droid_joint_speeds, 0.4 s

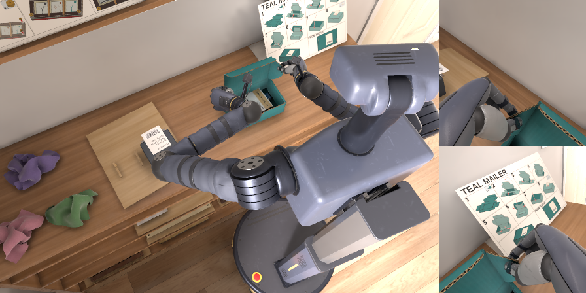R joints 15 20 -38 125 -21 -86 113, 537 -118 171, 65 42 -63, 54 -84 0, 0, tips 15 43 123, 16 55 126, 6 45 62, -10 43 56, -22 42 51. L joints 47 37 -75 126 -6 -100 150, 528 122 171, 68 -37 -63, -48 -88 0, 0, tips 16 -39 124, 17 -51 125, 6 -45 63, -10 -42 56, -22 -42 51. Torso joints 774. Base. Camera -151 394 1171, 41 -15 -90, -37 -93 -1

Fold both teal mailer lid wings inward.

[-0.19, 0.23, -0.05, 0.09, 0.07, 0.51, 0.18, 1.00, 0.000, 0.000, 0.000, 0.000, 0.000, 0.000, 0.000, 0.000, 0.000, 0.000, 0.000, 0.000, 0.000, 0.000, 0.000, -0.23, 0.14, -0.03, 0.08, -0.33, 0.45, 0.04, 1.00, 0.000, 0.000, 0.000, 0.000, 0.000, 0.000, 0.000, 0.000, 0.000, 0.000, 0.000, 0.000, 0.000, 0.000, 0.000, 0.000, 0.000, 0.000, 0.000]
